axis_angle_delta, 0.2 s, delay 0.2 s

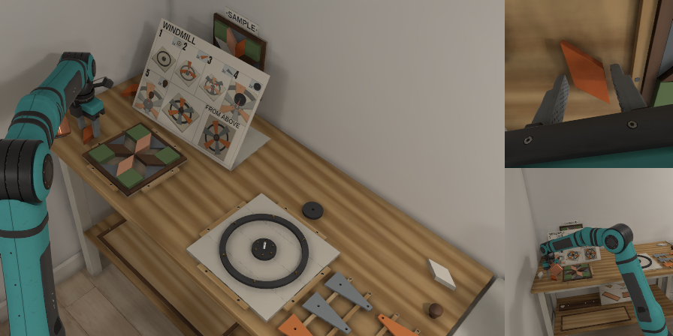R 480 631 25, 0 0 -100, 35 -94 0, 51. Camera 74 -638 1176, 45 54 -71, 81 -59 7

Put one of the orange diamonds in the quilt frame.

position: 0.0 0.0 0.0; gripper: 3.1
